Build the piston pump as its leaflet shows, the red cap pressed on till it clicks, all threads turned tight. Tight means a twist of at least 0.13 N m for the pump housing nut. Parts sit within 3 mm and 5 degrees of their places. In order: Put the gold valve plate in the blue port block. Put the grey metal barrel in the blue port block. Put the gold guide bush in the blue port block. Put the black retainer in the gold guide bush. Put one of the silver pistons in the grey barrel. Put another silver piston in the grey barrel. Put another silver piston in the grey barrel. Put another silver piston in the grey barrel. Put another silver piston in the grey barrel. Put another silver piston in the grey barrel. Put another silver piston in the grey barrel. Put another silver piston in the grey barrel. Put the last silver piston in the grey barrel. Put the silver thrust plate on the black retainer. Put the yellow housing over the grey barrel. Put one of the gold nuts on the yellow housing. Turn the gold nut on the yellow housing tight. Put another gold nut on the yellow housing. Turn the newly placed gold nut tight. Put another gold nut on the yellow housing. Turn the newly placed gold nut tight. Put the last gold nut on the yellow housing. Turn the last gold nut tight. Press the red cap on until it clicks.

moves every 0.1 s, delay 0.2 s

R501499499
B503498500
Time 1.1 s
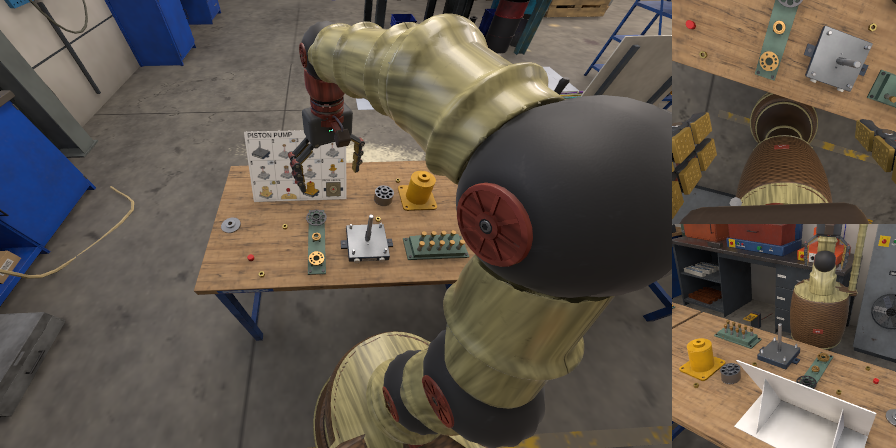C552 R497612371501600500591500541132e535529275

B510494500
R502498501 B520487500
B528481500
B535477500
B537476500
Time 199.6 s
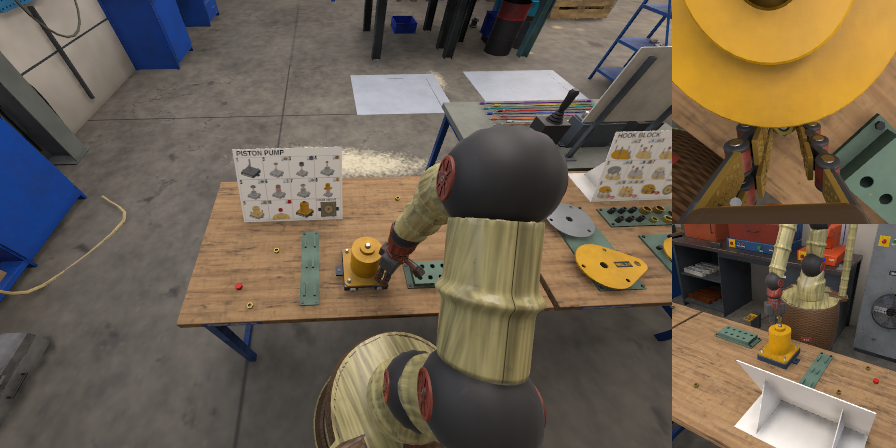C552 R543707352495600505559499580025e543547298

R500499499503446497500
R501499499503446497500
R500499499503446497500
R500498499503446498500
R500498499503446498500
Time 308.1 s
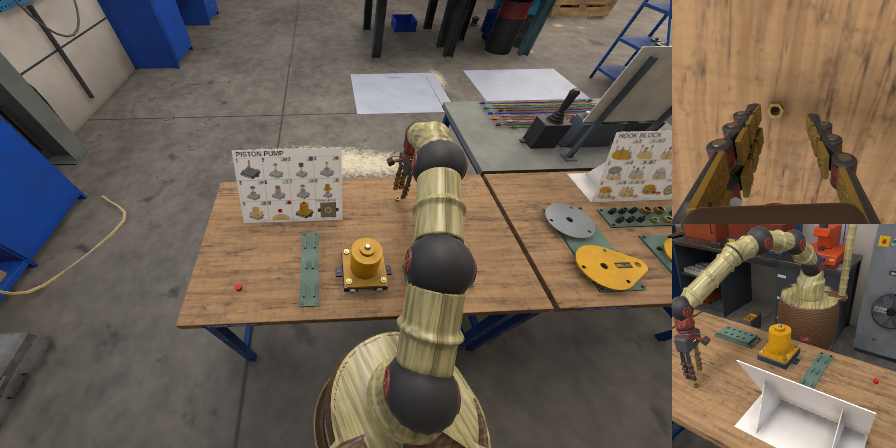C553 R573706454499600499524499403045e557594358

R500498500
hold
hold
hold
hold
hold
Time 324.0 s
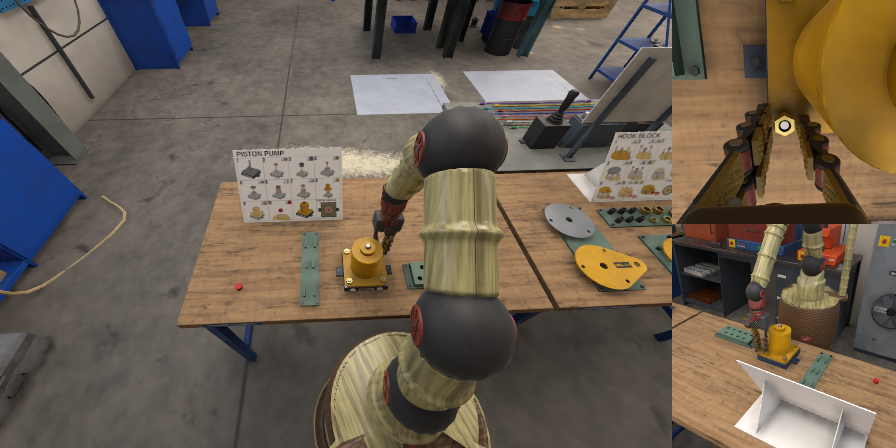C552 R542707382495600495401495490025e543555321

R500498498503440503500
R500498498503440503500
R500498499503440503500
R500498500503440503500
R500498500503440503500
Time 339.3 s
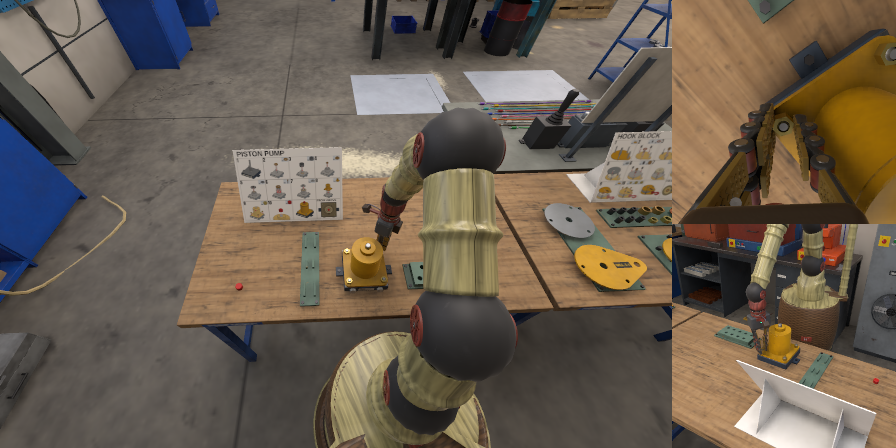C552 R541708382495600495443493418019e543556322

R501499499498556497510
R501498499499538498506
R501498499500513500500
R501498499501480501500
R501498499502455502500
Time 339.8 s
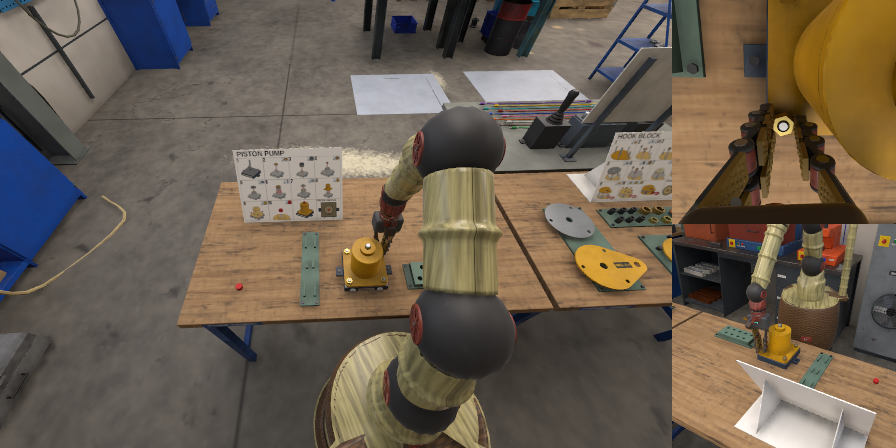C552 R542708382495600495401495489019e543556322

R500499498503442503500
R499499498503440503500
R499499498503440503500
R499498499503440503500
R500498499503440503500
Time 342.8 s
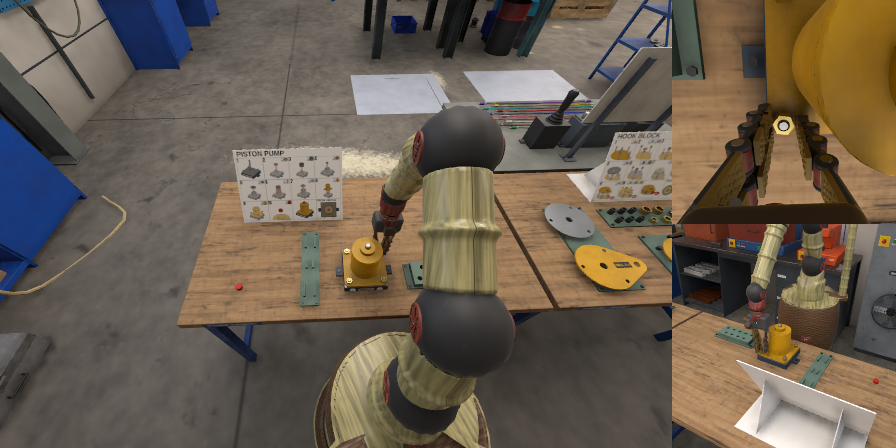C552 R541708382495600495401495491023e543556322

hold
R500498499
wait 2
R500499499501477501500
R500499499502454502500
R500498499503441503500
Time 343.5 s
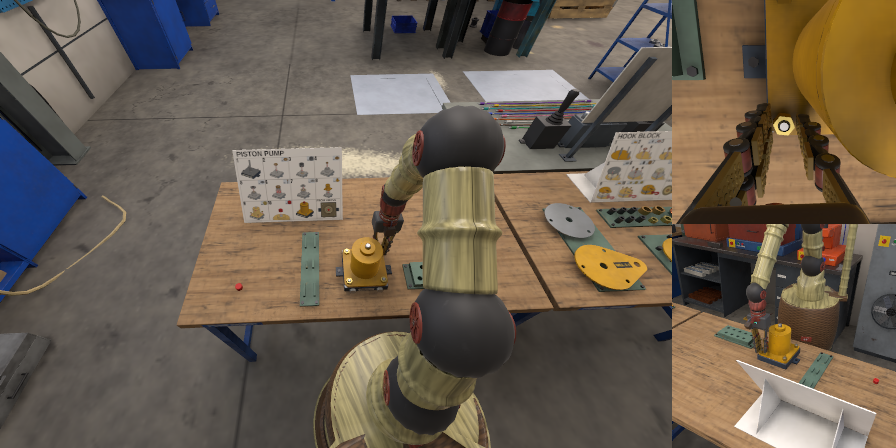C552 R541708382495600495401495490025e543556322

R500498498503440503500
R500498498503440503500
R500499498503440503500
R500499499503440503500
R500499499503440503500
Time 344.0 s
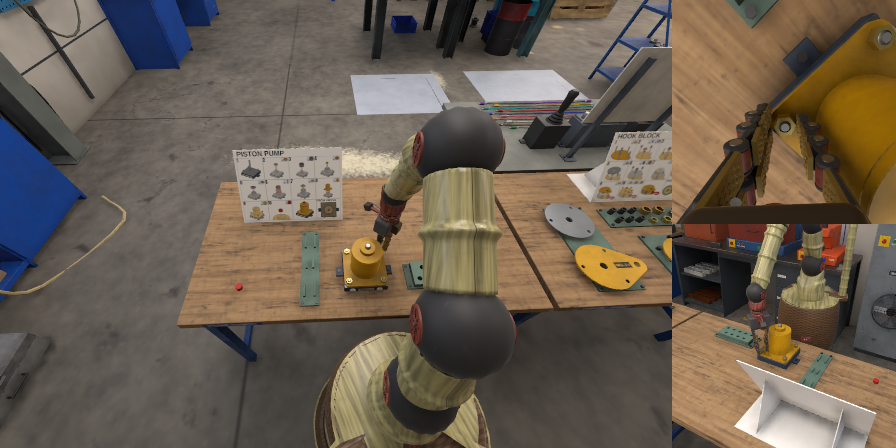C552 R542708382496600495448493415025e543556322

R499498499503440503500
R499498499503440503500
R500498499503440503500
R500498499502443503489
R500498499502462502500
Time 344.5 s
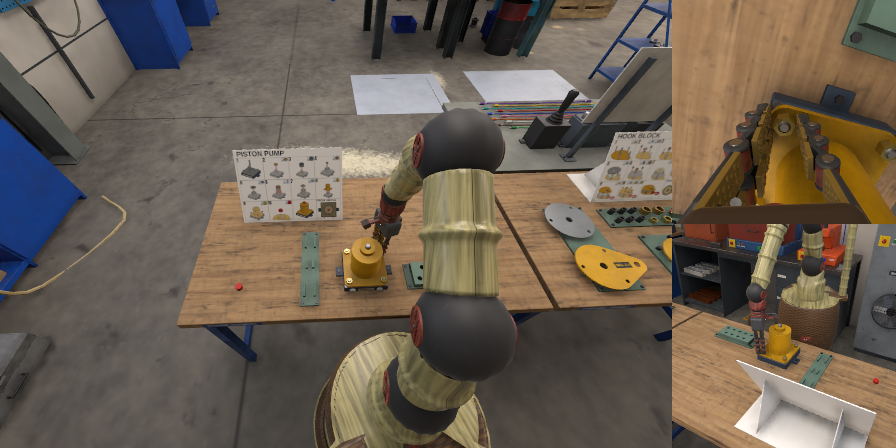C552 R541708382495600495547498412025e542556321

R500498499501487501500
R500498499499520499500
R500498499498545498500
R499499499497558497500
R500499499497560497500
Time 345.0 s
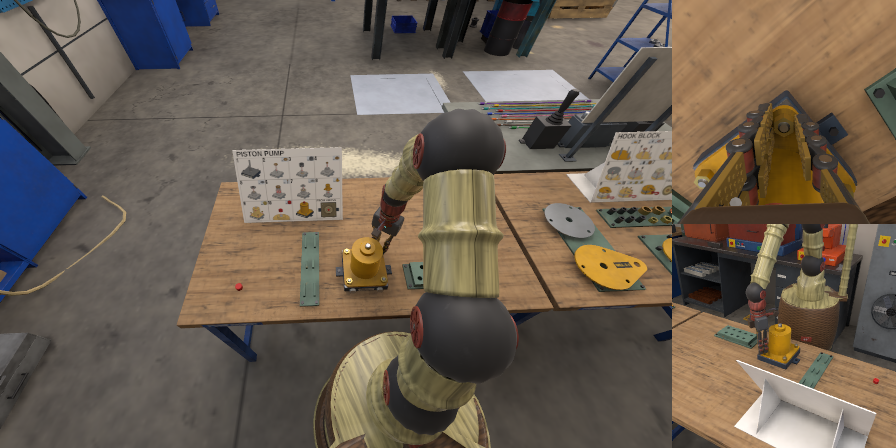C552 R542708382495600495580501440019e543556321

R499499499497560497492
R499499499497560497500
R499499499497560497500
R499499499497560497500
R499499499497560497500
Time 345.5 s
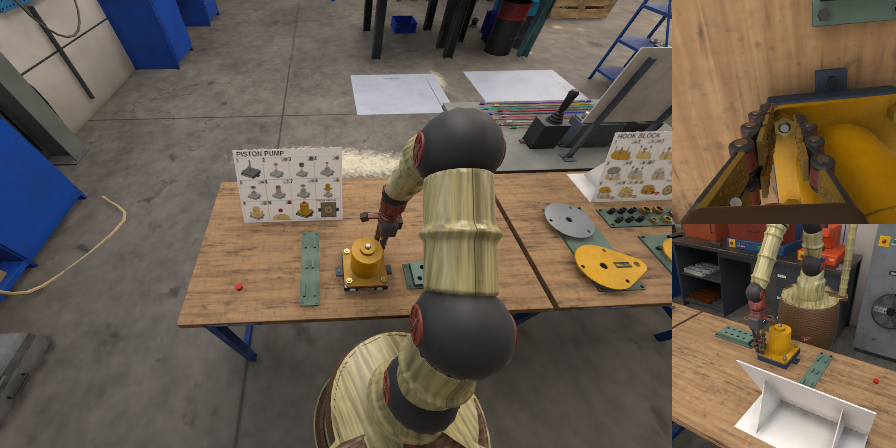C552 R542708382495600495491495401019e543556322

R499499500496560497500
R500499500496560497500
R500499500497557497510
R500498500499538498506
R500498500500513499500
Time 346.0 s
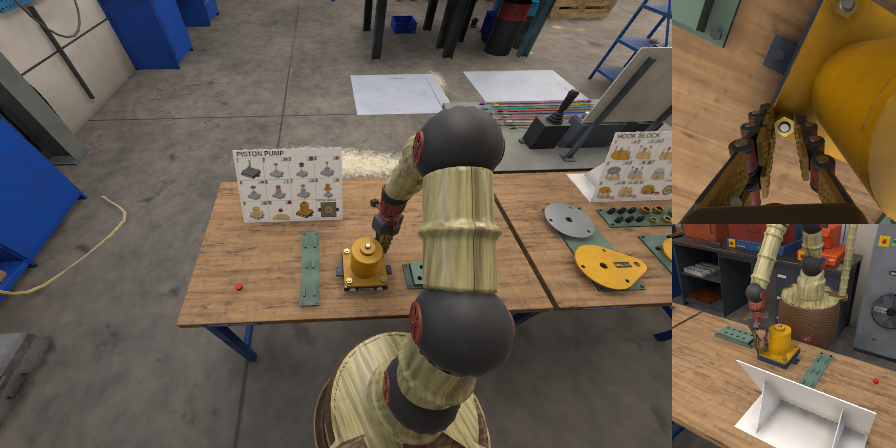C552 R542708382495600494410493458019e543556323

R500498500501480501500
R499499499502455502500
R500499498503442503500
R500498498503440503500
R500498498503440503500
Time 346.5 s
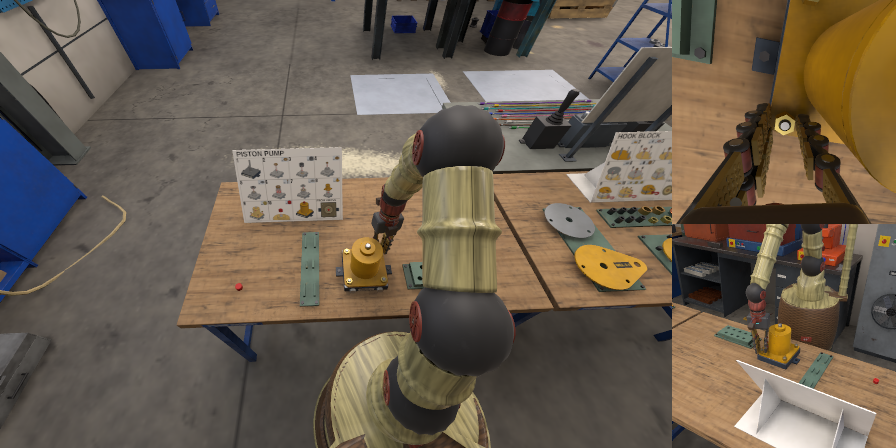C552 R542708382495600495408494462025e543556323

R499498499503440503500
R500499499503440503500
R500499499503440503500
R500499498503440503500
R500498498503440503500
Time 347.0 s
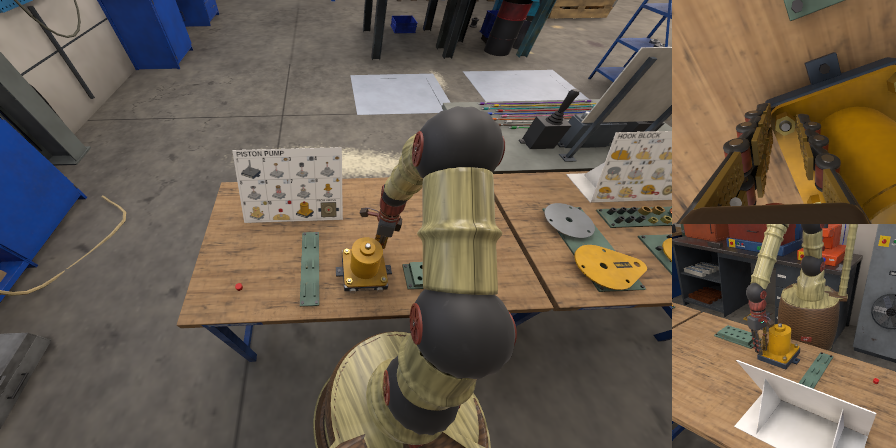C552 R541708382496600495476494403025e543556322

R500498498503439503500
R500498499502443503485
R500498499502463502500
R500498500501484501500
hold
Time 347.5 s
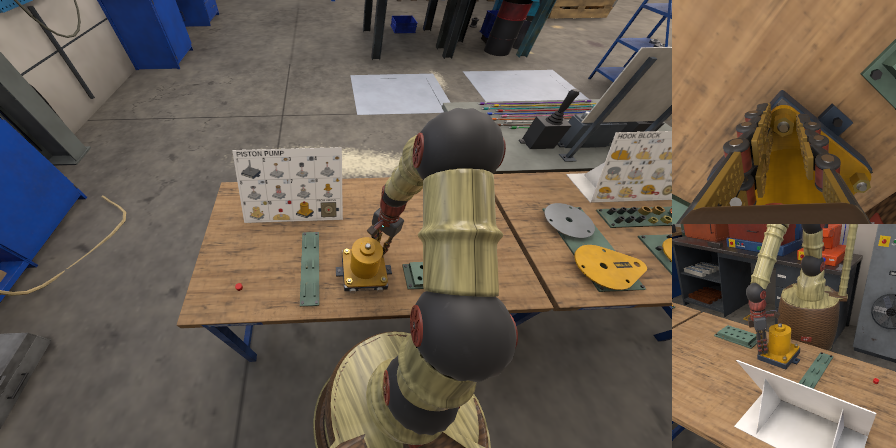C552 R542708382495600495578500437025e543556322

hold
R499499499
hold
hold
hold
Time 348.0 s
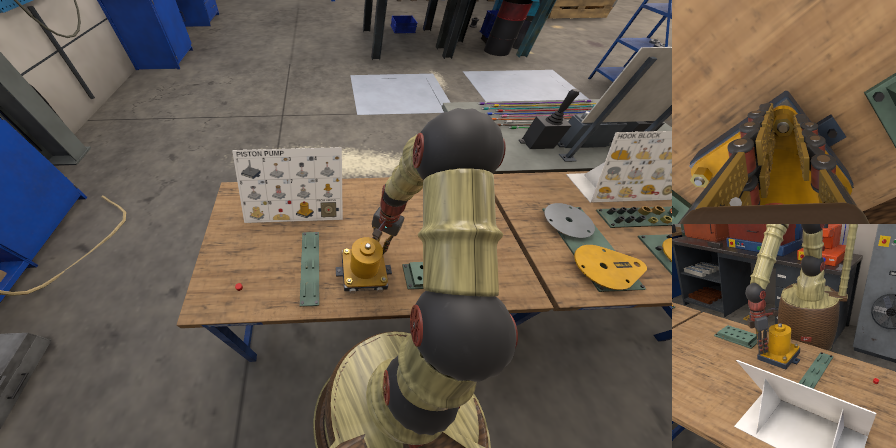C552 R542708382495600495586501449020e543556322

hold
R499498500500519499500
R499498500499539498500
R499498500498550498500
R499499500498551498500
R499499500498551497500
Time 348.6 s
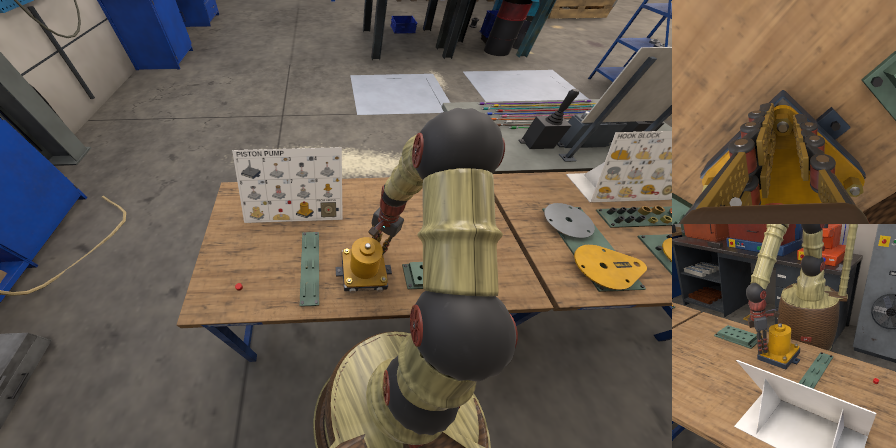C552 R542708382496600495577500436019e542556322

R499499500498551497500
R500499500498551497500
R500499500498551498500
R500499500497551498500
R500499500497551498500
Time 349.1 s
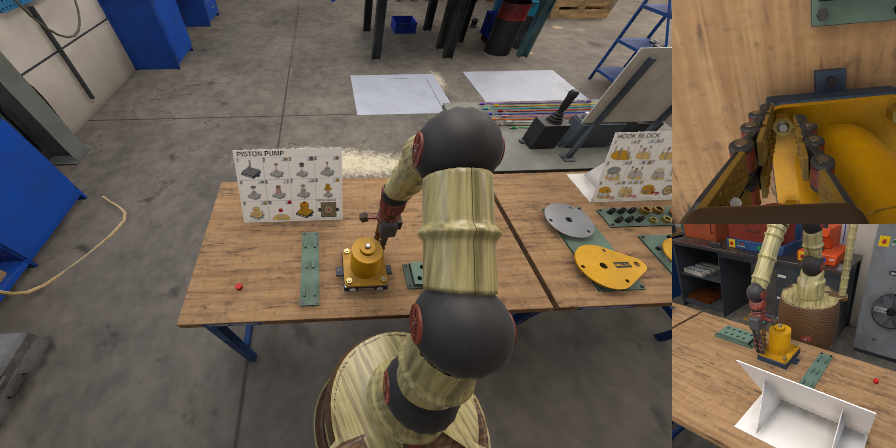C552 R541708382496600495493495400019e542556322

R500499500497551497500
R501499500498550497500
R501499499498544498500
R501498498498536499500
R501498498498531499500
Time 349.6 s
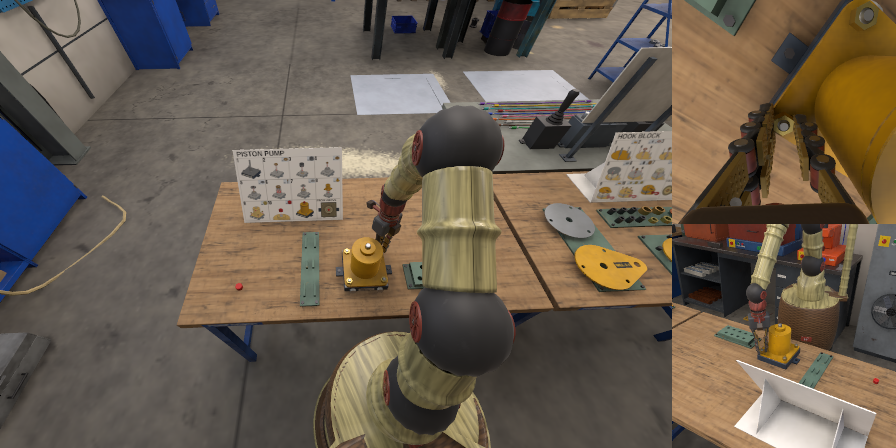C552 R542709382496600495419493441019e543556323

R500498499501493500500
hold
hold
hold
hold
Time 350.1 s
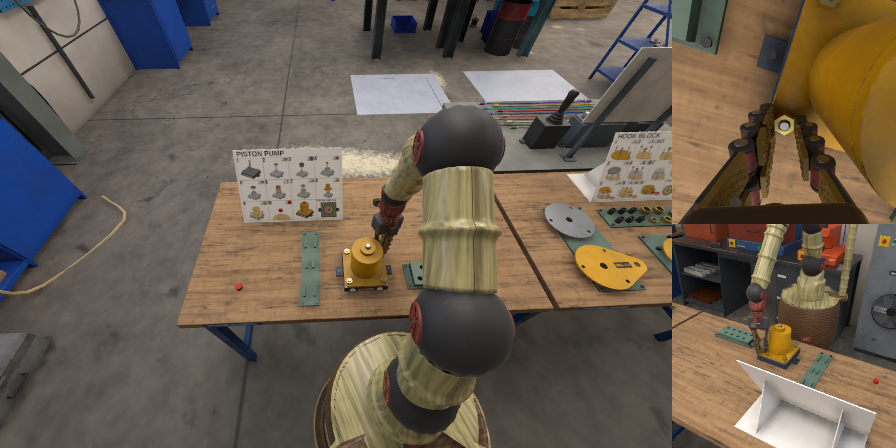C552 R541709382495600496409494460019e542555322

R500499499500499501510
R500499499500499500506
hold
R500499499500500500500
hold
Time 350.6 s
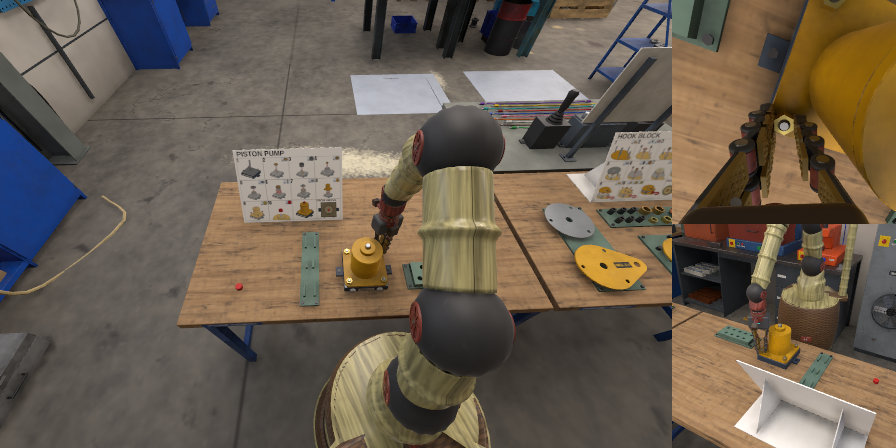C552 R541709383496600496410494457019e543556322

hold
hold
R500498499
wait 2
R500492499499500500500
R500485499
R503479502
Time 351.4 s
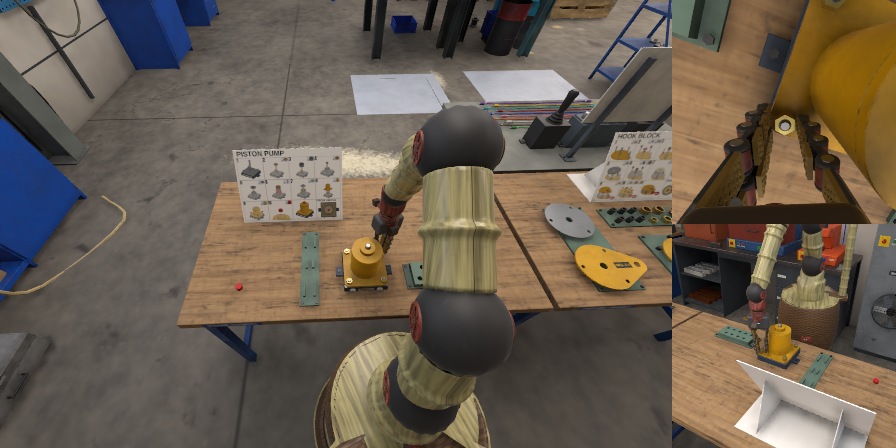C552 R542709383495600496410494457025e543556322

R505478503
R503481505500498500500
R497486507501495500500
R486492510501491499500
R477494516502487499525
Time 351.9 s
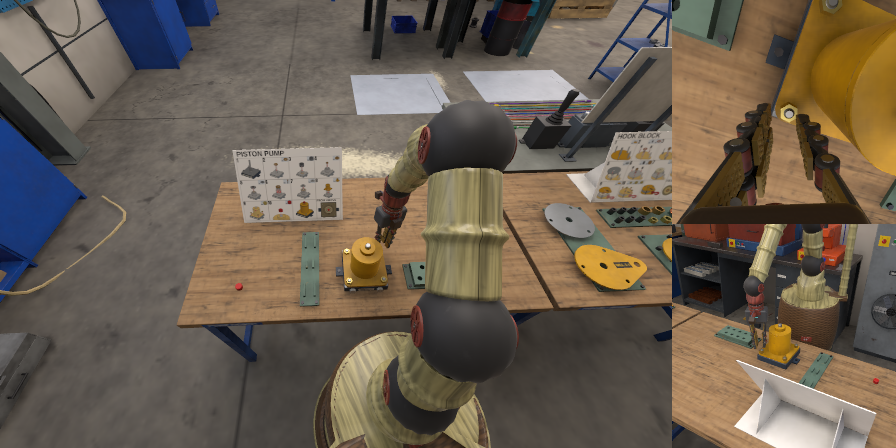C552 R543701384495600495410494457025e543552319

R469497522502483499500
R465498526502481499500
R463501526502480499500
R462501524503480500500
R461502519503481500500
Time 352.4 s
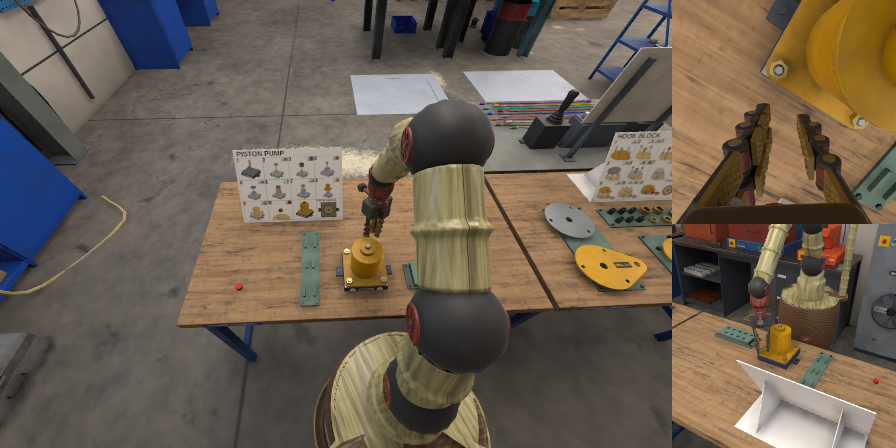C552 R532698393498600497423496437029e537554323

R461501514502481500500
R460501507501481500500
R460501501501480500500
R460501495501480501500
R460501490500481501500
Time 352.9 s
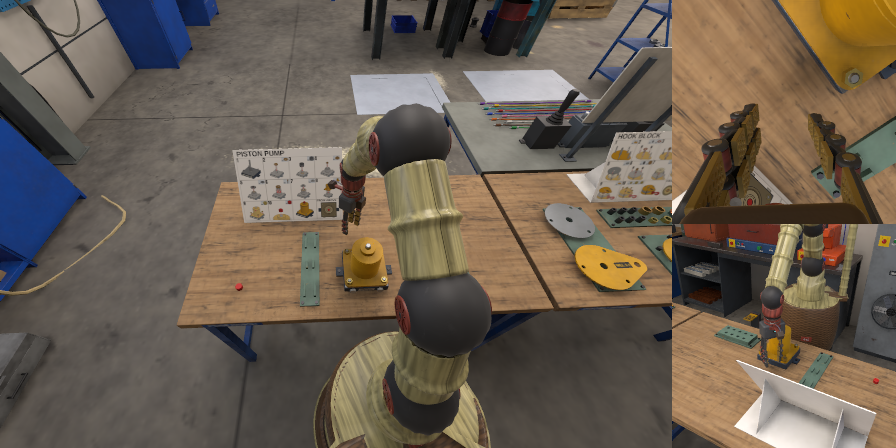C552 R512700402500600499448499414050e527558328

R460501486500481501500
R459501482500481501500
R460501478500480501500
R460500476500480501500
R460500475500481501500
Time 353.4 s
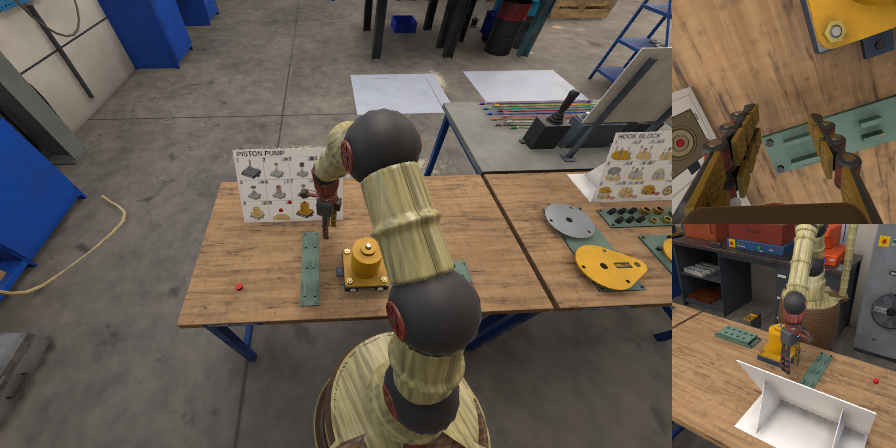C552 R492701398501600499480499402050e518559326

R459501474500481501500
R459501474500481500500
R460501474500481500500
R460500474500481501500
R461501474499480501500
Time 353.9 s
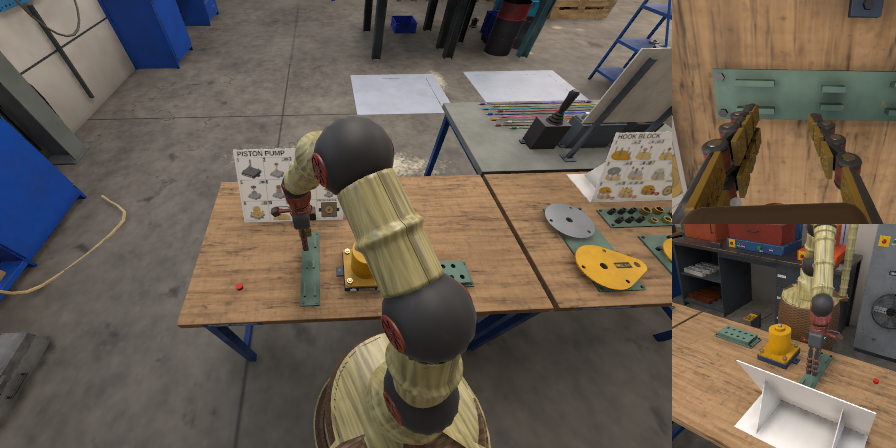C552 R473702387501600500511500401050e508559321

R460501475499480501500
R460501475499480501500
R460501475500481501500
R460500474500481501500
R460500474500481501500
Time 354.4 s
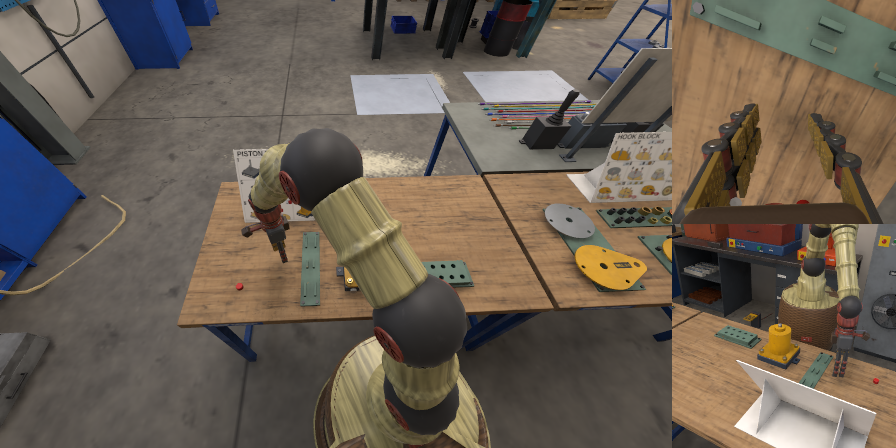C552 R453703374501600500544499410050e497560316

R460500475499481501500
R461500476499481501500
R463500477500482501500
R468500480500484501500
R475500483500487501500
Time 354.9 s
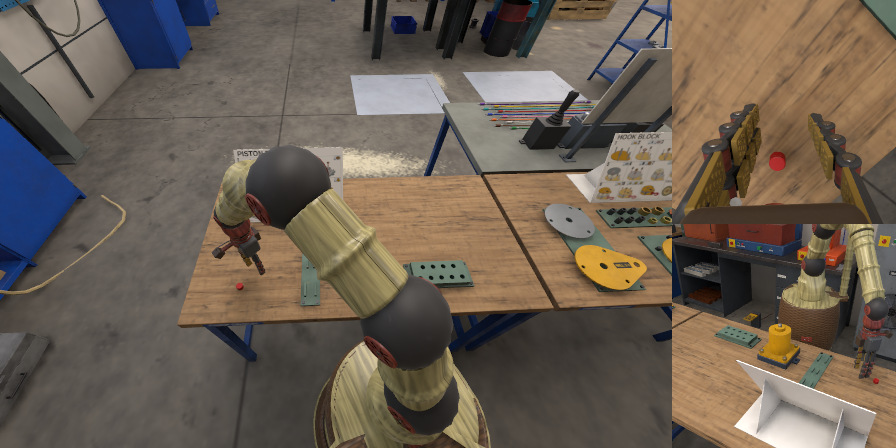C552 R430704361501600500573499432050e487562311

R484499489500491501500
R490498493500495501500
hold
R500499498
hold
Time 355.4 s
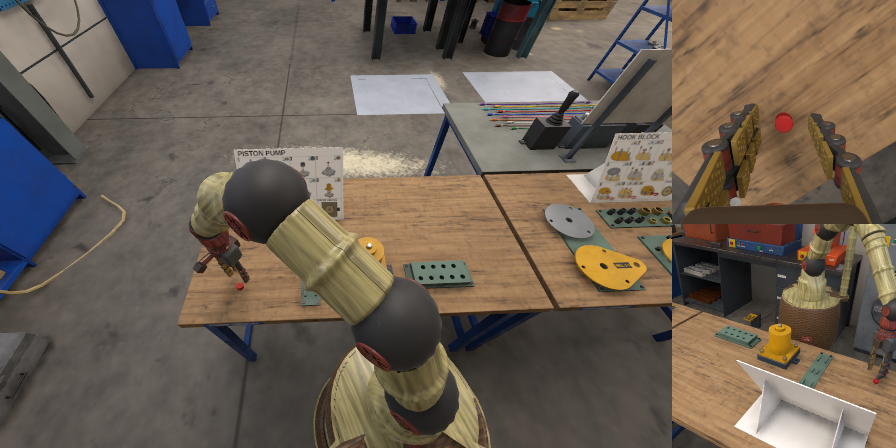C552 R418705353501600501586500448050e481564307

hold
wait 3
R503497500
hold
hold
hold
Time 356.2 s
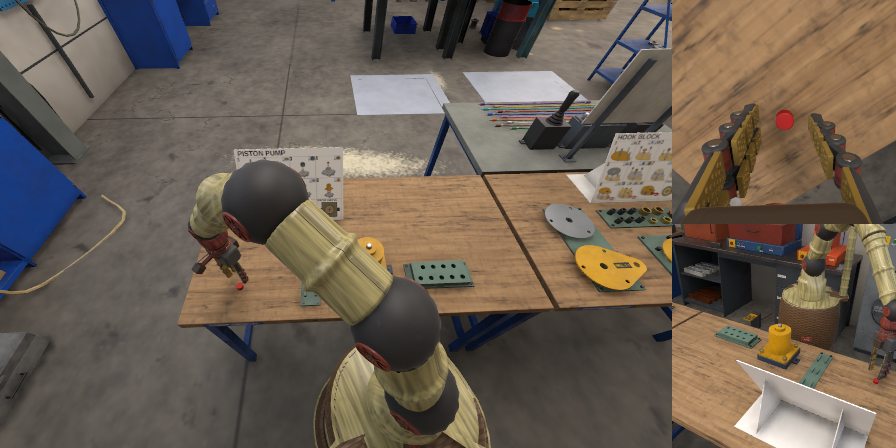C552 R418705353500600500586500448050e481564307

hold
R500502497500500500488
R498507494
R496516491
R495521491
R497523493
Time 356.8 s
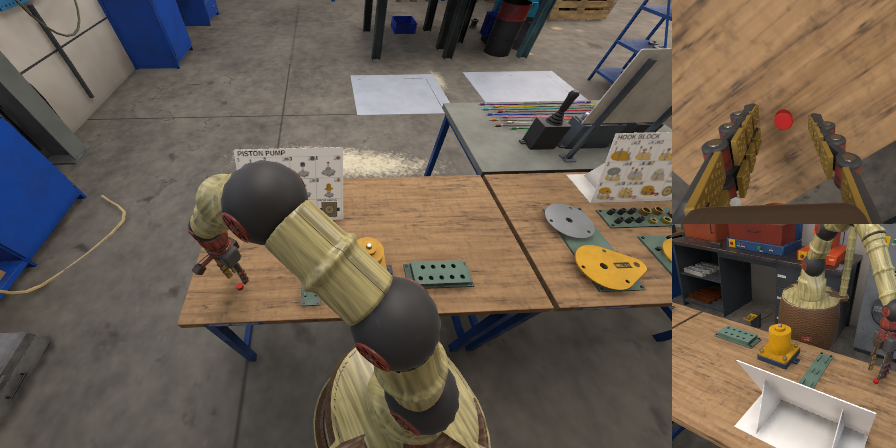C552 R418706352501600500586500448050e480565307

R499519497
R501513499
R501508500500500501475
R502504499
hold
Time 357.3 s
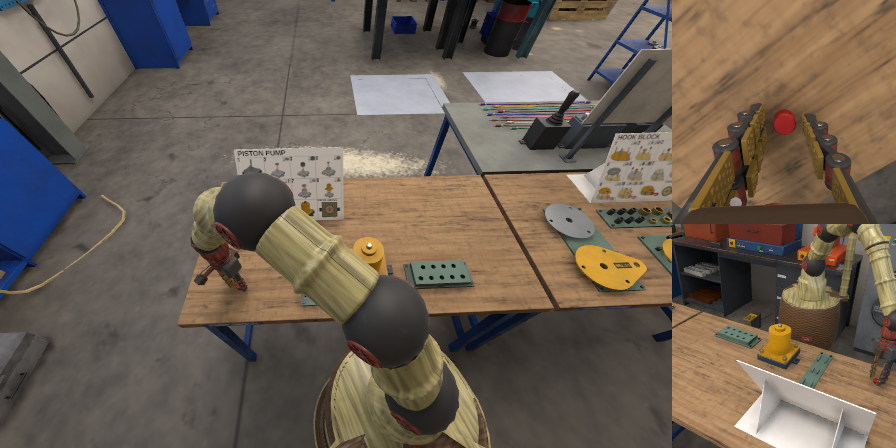C552 R416717350501600500586499448038e476571308

hold
R501498500500499500500
hold
R501498500500500500500
hold
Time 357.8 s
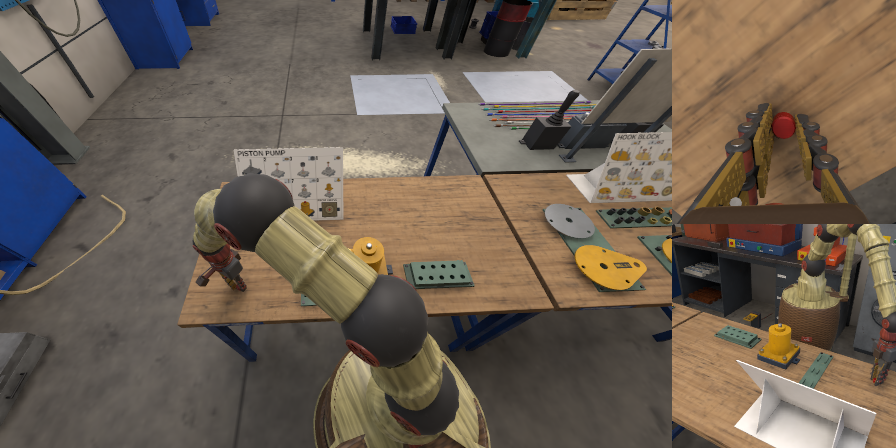C552 R416718350500600500586500449023e475572309

hold
R502493499
R504488499
R513482501
R526479503
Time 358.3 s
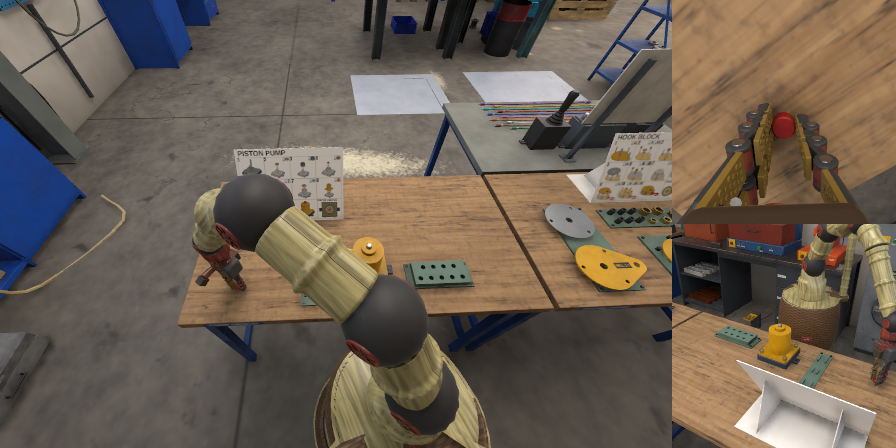C552 R416717349500600500586500449023e476572309

R540475505
R549474507
R554474507
R555475508
R555476507
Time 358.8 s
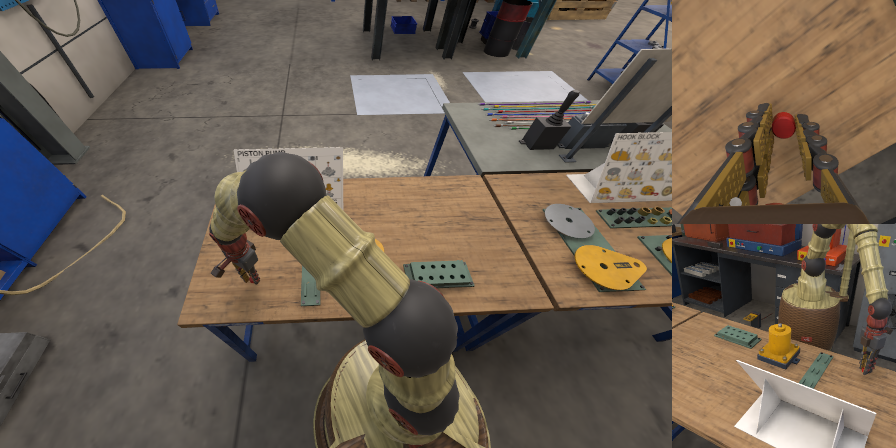C552 R430708352499600500586501449023e487561307

R555477508
R556477507
R556476508
R556476507
R556476508
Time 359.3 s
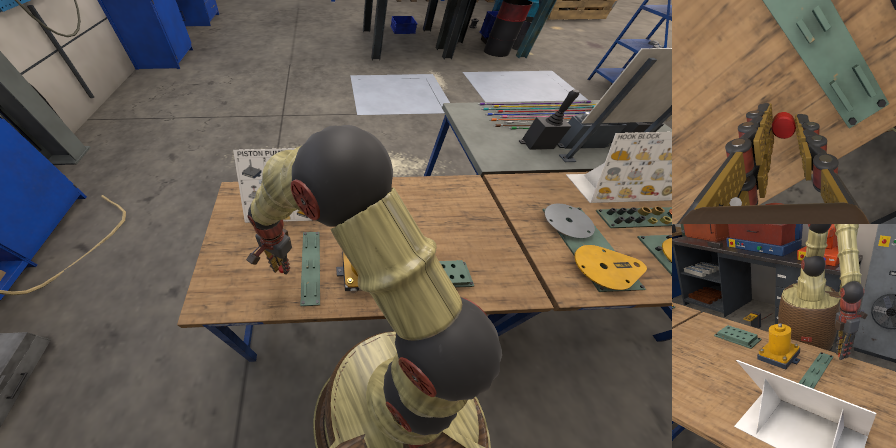C552 R456697356499600500586501449023e505550303

R556476508
R556476508
R556476507
R556476508
R556476508
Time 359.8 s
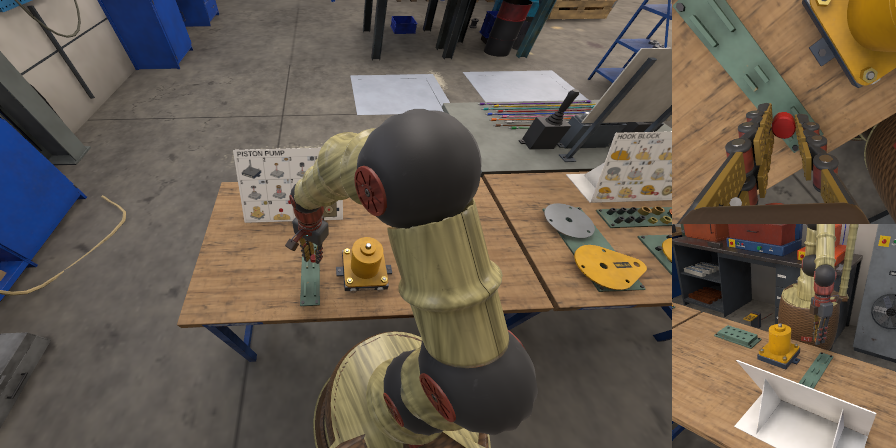C552 R486684360499600500586501449023e521542296

R556477508
R555479508
R554480508
R548484507
R539488506
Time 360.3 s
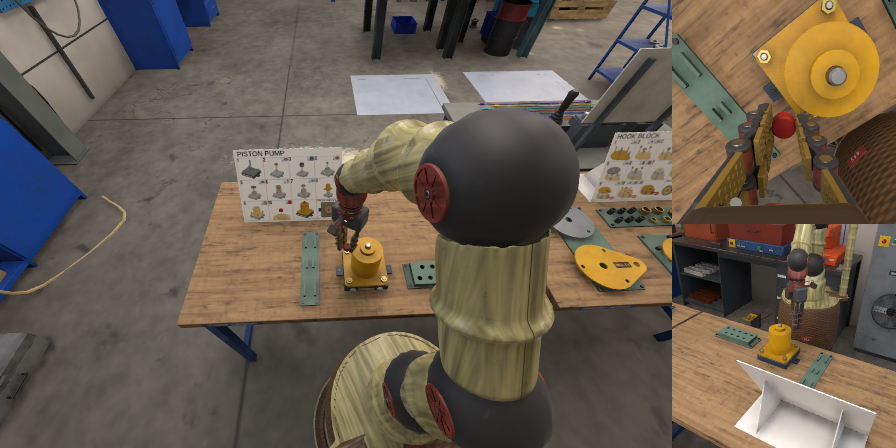C552 R513674364499600500586501449023e533537288

R527496504
R516500502
R507502500
hold
hold
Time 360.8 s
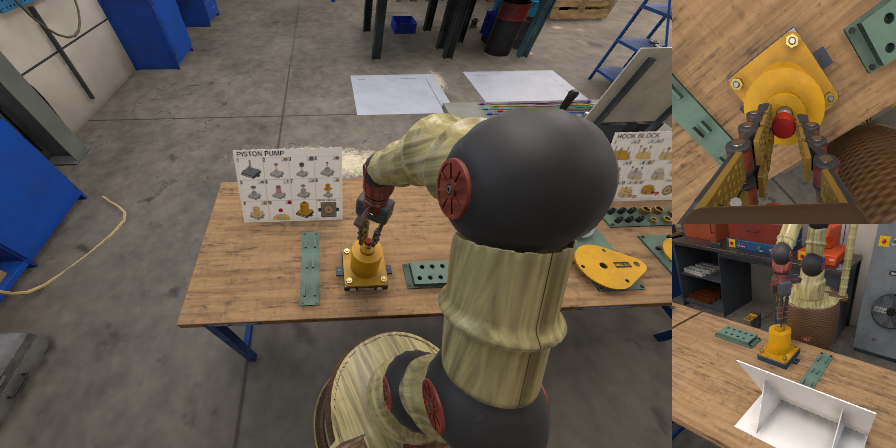C552 R527671367500600500586500449023e537536286

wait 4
R500499499
hold
hold
hold
R501502499
R501505499
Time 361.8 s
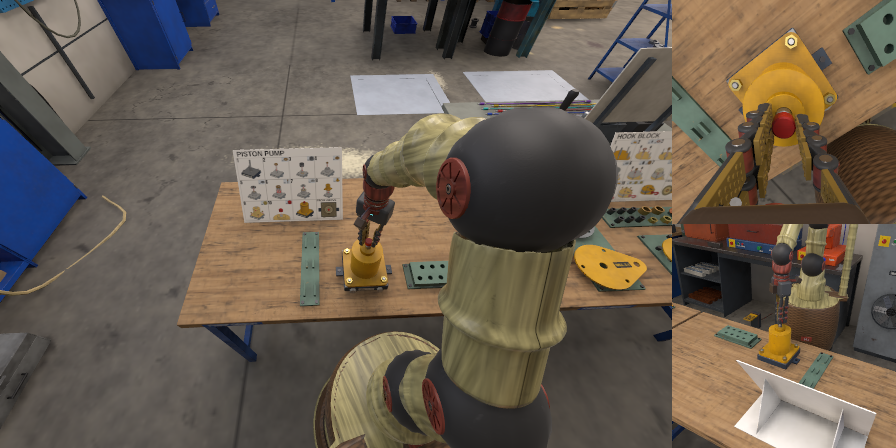C552 R527671367501600500586499449023e537536286

R501508499
R500508499
R500508499
R500506499
R501505499
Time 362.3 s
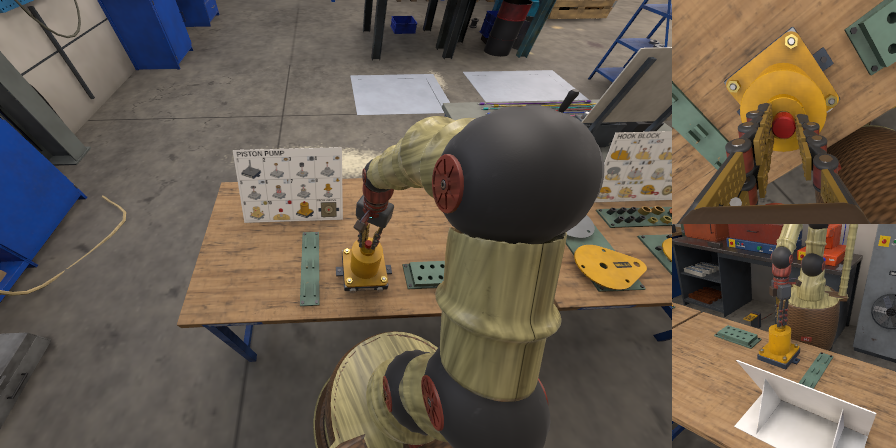C552 R527675367501600500586499449023e537537288

R501504499
R501505499
hold
hold
R501502499
R501499499
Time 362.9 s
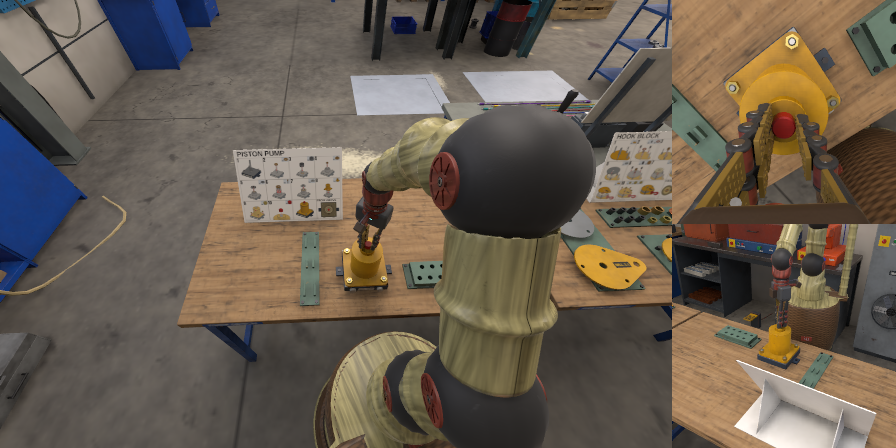C552 R527676367501600500586499449023e536537290

R501498499
R501496498
hold
hold
hold
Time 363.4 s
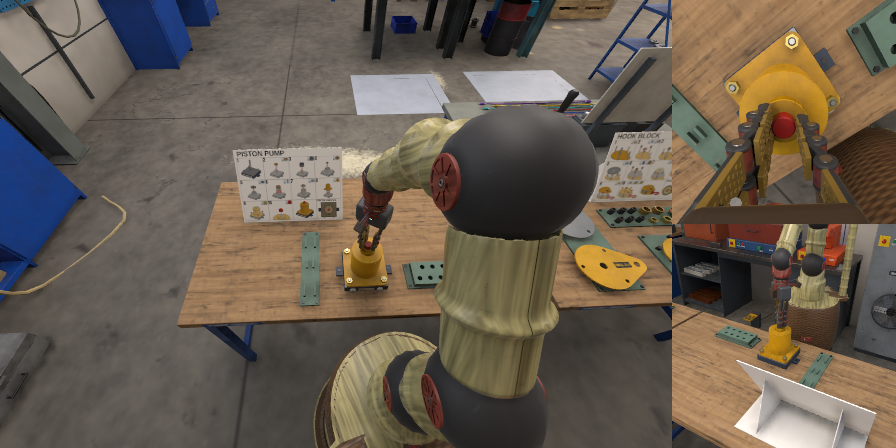C552 R528676366501600500586499449023e537537289

R501497499500500500523
R500498499
hold
hold
hold
hold
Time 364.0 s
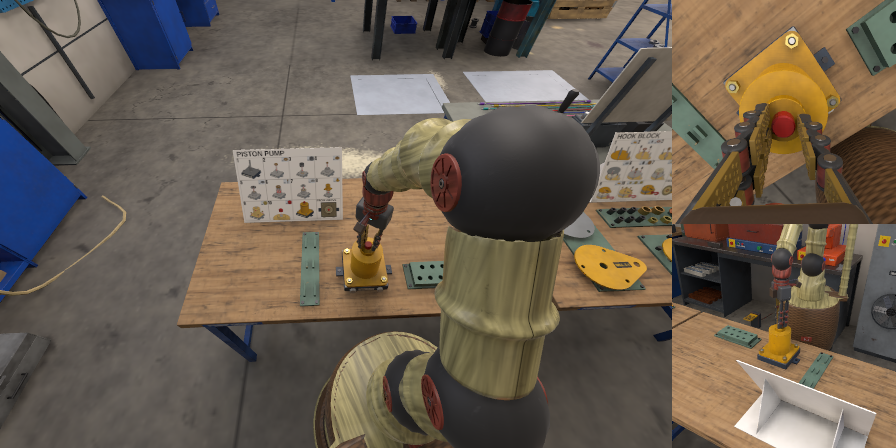C552 R527676367500600500586500449031e537537289

R501499499
hold
hold
hold
R500494499
R500487499500500500534
